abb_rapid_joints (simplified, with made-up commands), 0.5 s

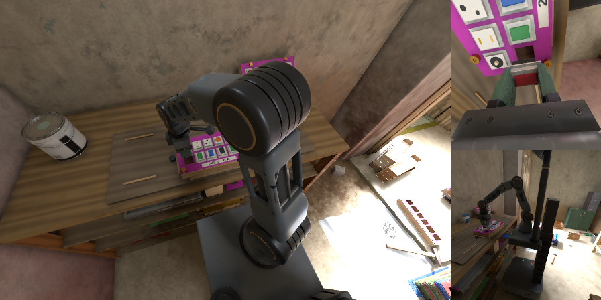R joints -26 15 115 0 51 117, 416 174 142, -1 0 -100, -100 2 1, 36. Torso joints 510. Base. Camera 9 145 677, 55 -17 -82, -30 -96 0
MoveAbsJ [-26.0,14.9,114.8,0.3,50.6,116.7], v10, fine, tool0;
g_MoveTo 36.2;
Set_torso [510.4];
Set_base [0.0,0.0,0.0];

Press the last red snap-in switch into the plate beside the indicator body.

MoveAbsJ [-26.0,19.4,116.7,0.4,44.2,116.6], v100, fine, tool0;
g_MoveTo 0.4;
